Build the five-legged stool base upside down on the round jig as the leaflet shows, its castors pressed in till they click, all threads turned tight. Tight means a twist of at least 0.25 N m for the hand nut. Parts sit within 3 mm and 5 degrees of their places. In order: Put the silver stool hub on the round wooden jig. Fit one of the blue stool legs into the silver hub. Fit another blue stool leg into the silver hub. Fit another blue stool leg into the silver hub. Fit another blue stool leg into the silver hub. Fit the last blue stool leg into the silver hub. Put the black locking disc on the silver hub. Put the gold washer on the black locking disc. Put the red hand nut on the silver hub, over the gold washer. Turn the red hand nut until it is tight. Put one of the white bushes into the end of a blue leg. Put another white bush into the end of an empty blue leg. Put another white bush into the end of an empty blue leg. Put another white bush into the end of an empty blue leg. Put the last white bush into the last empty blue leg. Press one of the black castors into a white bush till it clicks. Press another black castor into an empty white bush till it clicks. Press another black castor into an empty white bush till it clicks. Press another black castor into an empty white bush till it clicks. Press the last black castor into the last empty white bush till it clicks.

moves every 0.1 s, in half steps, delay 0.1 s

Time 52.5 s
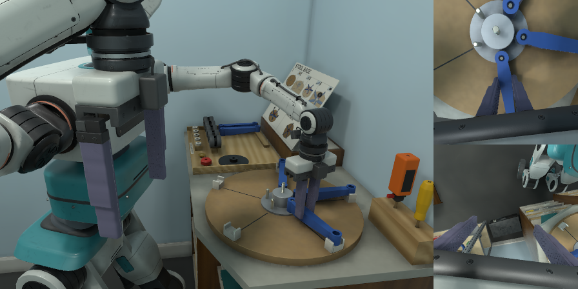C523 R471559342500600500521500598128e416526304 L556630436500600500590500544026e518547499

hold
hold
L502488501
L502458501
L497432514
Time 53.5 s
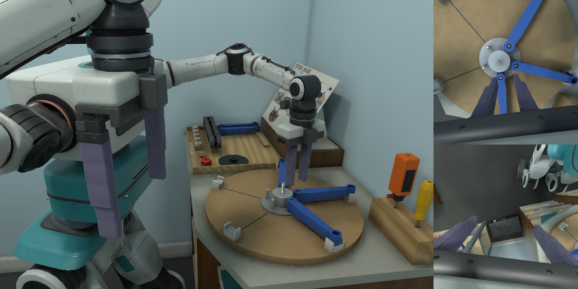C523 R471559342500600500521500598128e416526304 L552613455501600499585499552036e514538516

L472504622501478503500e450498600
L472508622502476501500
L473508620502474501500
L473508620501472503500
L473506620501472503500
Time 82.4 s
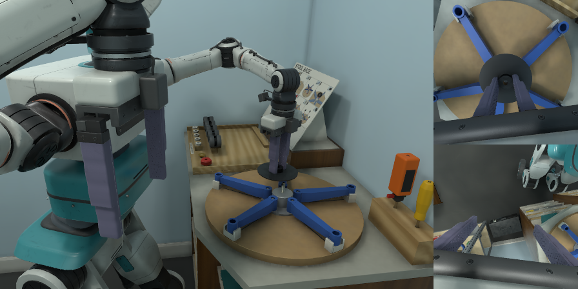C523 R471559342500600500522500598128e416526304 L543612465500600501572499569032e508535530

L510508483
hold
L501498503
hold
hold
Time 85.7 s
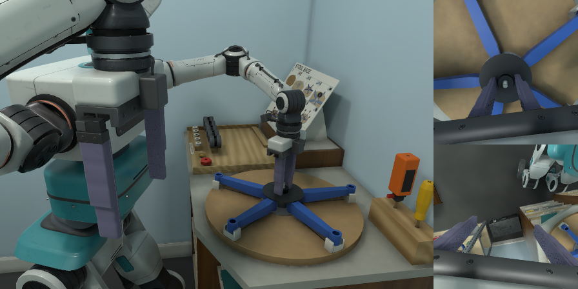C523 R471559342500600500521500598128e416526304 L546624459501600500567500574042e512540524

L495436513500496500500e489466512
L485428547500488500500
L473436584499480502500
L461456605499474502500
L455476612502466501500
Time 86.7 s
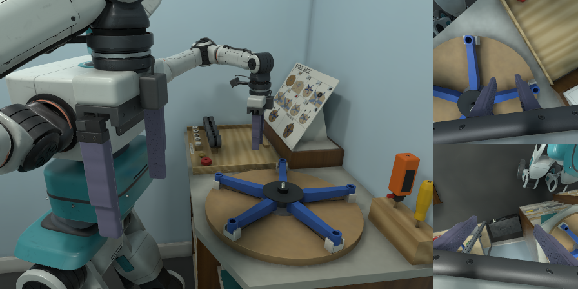C523 R471559342500600500521500598128e416526304 L528605500501600499527501596042e482539560

L424496602501452503500
L419496599502452501500
L416498595503456502500
L413504589502458504500
L410514585501460503500e369540497
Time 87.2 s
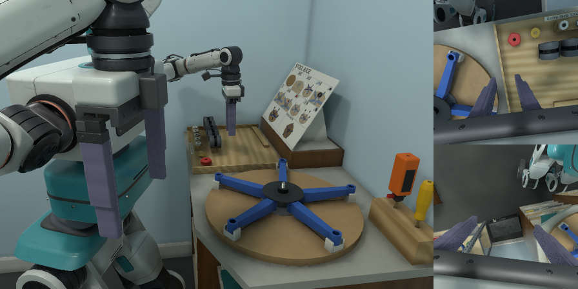C523 R471559342500600500521500598128e416526304 L507603527502600499484501599042e449557572

L412536579501466503500e358504486
L418560568502472504500e362472477
L436584551503480502500e385470472
L455596534502488501500e425488474
L476588518e458498485
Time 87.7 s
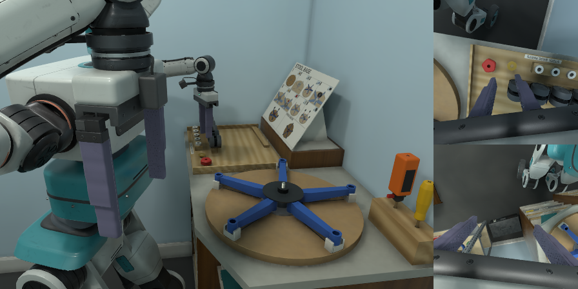C523 R471559342500600500521500598128e416526304 L485617546501600499456501590042e413559567

L491566508e482500495
L496534502
hold
hold
hold
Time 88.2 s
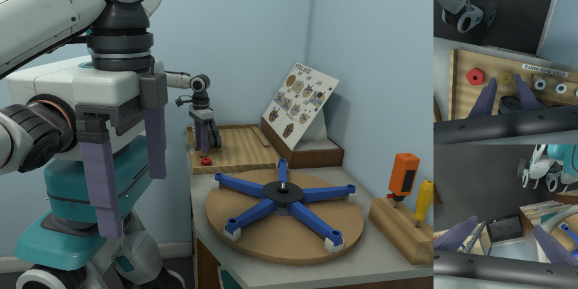C523 R471559342500600500521500598128e416526304 L481631549500600500454500589042e408559565

hold
L500502500
L500512500
L500524500502498501500
L502526501
L500520500
L500510500
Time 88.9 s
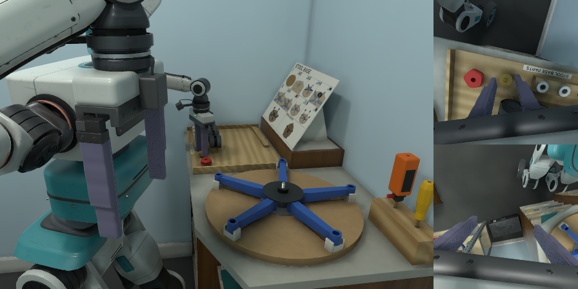C523 R471559342500600500521500598128e416526304 L481636549500600500453500588042e409558566

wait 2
L500500500
L500500500500500500460
L500500500500500500460
L500500500500500500460
L500500500500500500460
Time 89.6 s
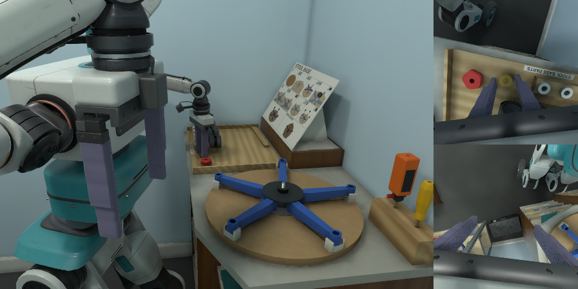C523 R471559342500600500521500598128e416526304 L481637549500600500453500588041e409558566

hold
hold
L500494500
L500468500e495506497
L502438497e497504498
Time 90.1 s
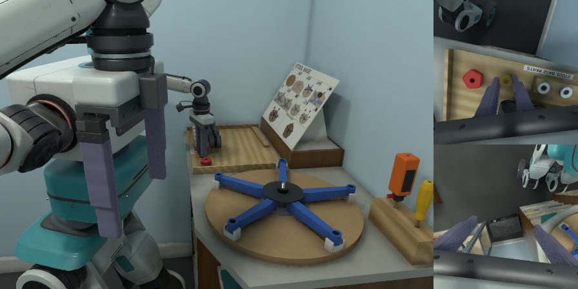C523 R471559342500600500521500598128e416526304 L481635549500600500453500588028e409558566

L512412491e512496507
L526398483500496500500e541496517
L548406465499494502500
L566422448499490502500e609468534
L581448434500486500500
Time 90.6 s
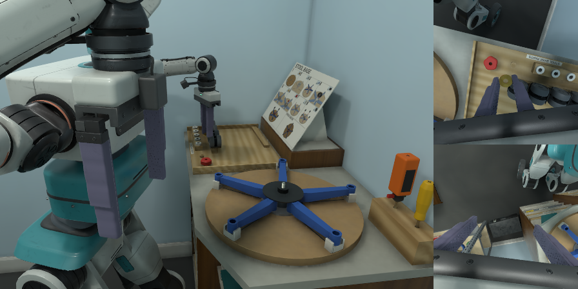C523 R471559342500600500522500598128e416526304 L489611543500600500450500587028e417558569

L588472421500484500500
L590490415498482499500
L584500412498480499500
L579504409498478499500
L578504404499478497500
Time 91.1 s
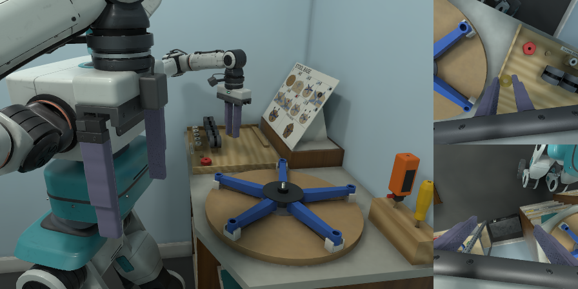C523 R471559342500600500521500598128e416526304 L513606521499600501436499577028e455550571

L574504402499478497500e615486451
L569504399499478497500e609484442
L565504397499478497500e598484436
L559506396498478499500
L557506392497480498500
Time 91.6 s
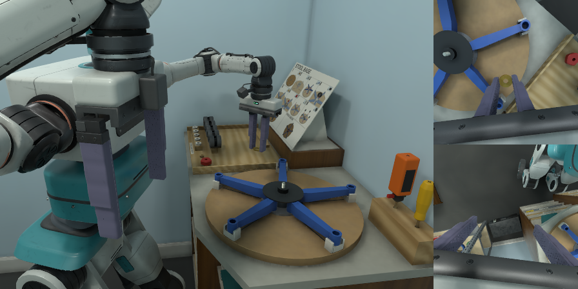C523 R471559342500600500522500598128e416526304 L532607493499600501421499561028e488546556

L551508391499482497500
L544514389499482497500
L539522395499486497500
L529532420499490497500
L518536448
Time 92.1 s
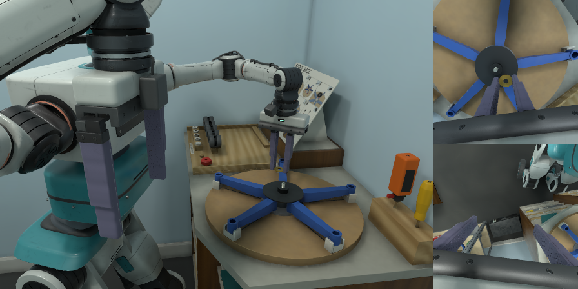C523 R471559342500600500522500598128e416526304 L544611463500600501412499548028e509546532

L509524475497498498500
hold
hold
hold
L500502500
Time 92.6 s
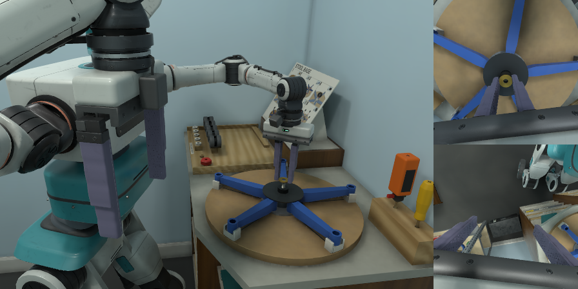C523 R471559342500600500521500598128e416526304 L546615458501600500411501546028e512548526

L500504500502500501500
L502506501
L502508501
L499510502
L499512502
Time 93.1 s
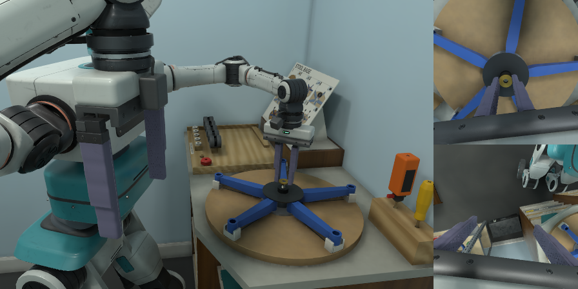C523 R471559342500600500521500598128e416526304 L546617458500600500411500546028e512549525

L500512500
L500512500
L500510500
L500510500e500498500
L500512500e501498498
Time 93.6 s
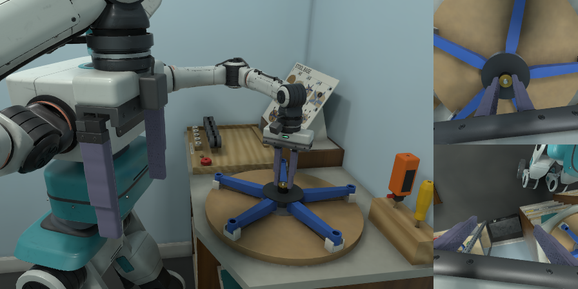C523 R471559342500600500521500598128e416526304 L546620459500600500411500546028e512550525

L500510500
hold
hold
L500500500
hold
hold
hold
L500500500500500500526
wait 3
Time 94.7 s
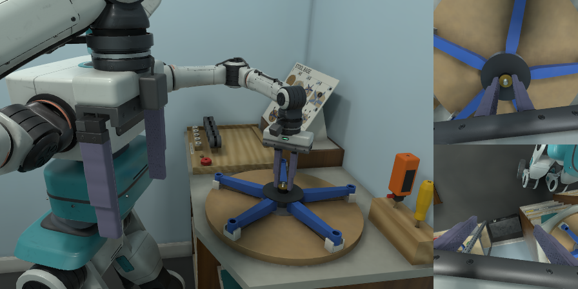C523 R471559342500600500522500598128e416526304 L546621459500600500411500546036e512550525

hold
hold
L499492502
L498468503
L487452515500498500500
L462460547500496500500
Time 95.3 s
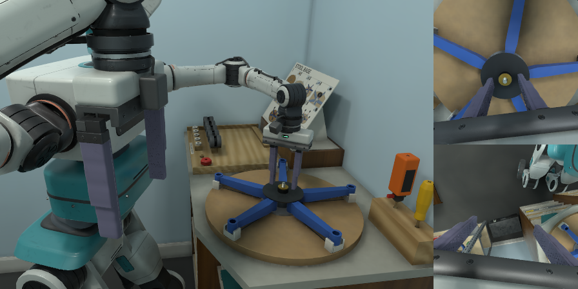C523 R471559342500600500521500598128e416526304 L545618459500600500411500546054e512549526

L440478577500494500500
L429496588500492500500
L426508589501490503500
L427516587501488503500e425502584
L429518588501488503500
